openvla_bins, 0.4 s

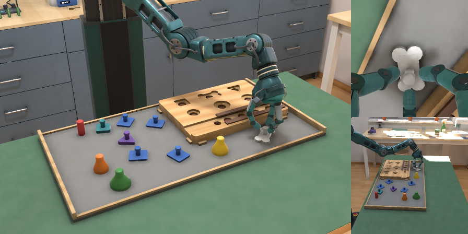R 273 24 1233, 2 87 50, -45 -44 77, 30, tips 0 -23 153, 20 12 152, -20 11 152. Base. Camera 699, -2 -86 -50

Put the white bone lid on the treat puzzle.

128 133 131 128 128 128 52 128 128 128 128 128 128 128 128 128 128 128 128
